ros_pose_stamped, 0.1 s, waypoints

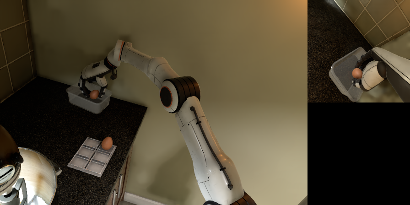R 675 -525 958, -2 -15 -99, 99 15 -4, 37, tips 21 37 176, 34 95 178, 9 95 177, -15 61 79, -31 59 72. Camera 282 359 1651, 8 -81 -59, -96 -23 17
pose: {position: {x: 0.6750, y: -0.5245, z: 0.9582}, orientation: {x: 0.649, y: 0.757, z: -0.063, w: 0.043}}
gripper: {position: 0.0371}
thumb: {thumb_x: 0.0210, thumb_y: 0.0366, thumb_z: 0.1764}
index: {index_x: 0.0336, index_y: 0.0948, index_z: 0.1782}
middle: {middle_x: 0.0091, middle_y: 0.0953, middle_z: 0.1773}
ring: {ring_x: -0.0147, ring_y: 0.0610, ring_z: 0.0792}
little: {little_x: -0.0312, little_y: 0.0594, little_z: 0.0721}

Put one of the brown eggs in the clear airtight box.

pose: {position: {x: 0.6755, y: -0.5249, z: 0.9467}, orientation: {x: 0.652, y: 0.754, z: -0.061, w: 0.040}}
gripper: {position: 0.0222}
thumb: {thumb_x: 0.0221, thumb_y: 0.0451, thumb_z: 0.1749}
index: {index_x: 0.0327, index_y: 0.0887, index_z: 0.1766}
middle: {middle_x: 0.0091, middle_y: 0.0915, middle_z: 0.1760}
ring: {ring_x: -0.0143, ring_y: 0.0605, ring_z: 0.0794}
little: {little_x: -0.0304, little_y: 0.0590, little_z: 0.0725}
